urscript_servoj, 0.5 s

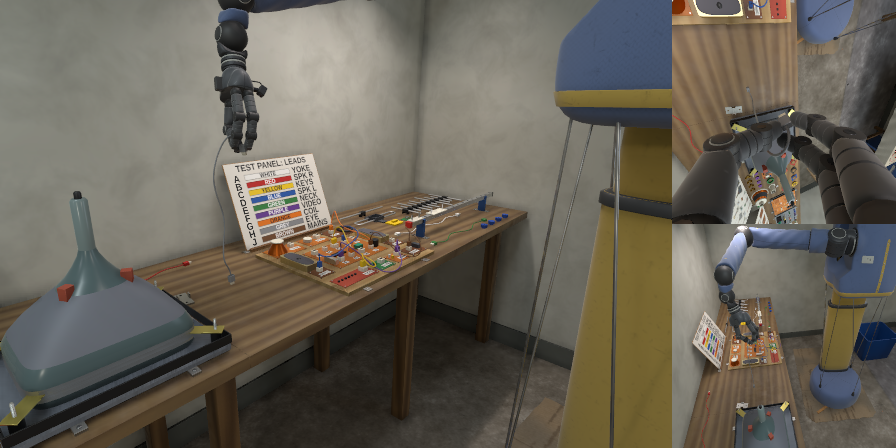R joints 61 99 -74 99 -67 23 5, 508 -747 1126, 16 36 -92, 0 93 36, 0, tips 0 -13 176, 15 16 179, -15 2 175. Torso joints 920. Base. Camera 960 195 1232, -59 -75 -29, -78 62 0
servoj([1.0586, 1.7224, -1.2831, 1.7229, -1.1612, 0.3948, 0.0876])
rq_move(255)
set_thumb([0.000, -0.013, 0.176])
set_index([0.015, 0.016, 0.179])
set_middle([-0.015, 0.002, 0.175])
set_torso([0.920])
set_base([0.000, 0.000, 0.0000])

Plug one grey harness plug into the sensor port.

servoj([1.0625, 1.7090, -1.2058, 1.6193, -1.2767, 0.4604, -0.1219])
set_thumb([0.000, -0.002, 0.172])
set_index([0.015, 0.001, 0.173])
set_middle([-0.015, 0.001, 0.175])
set_base([0.000, 0.000, 0.0003])
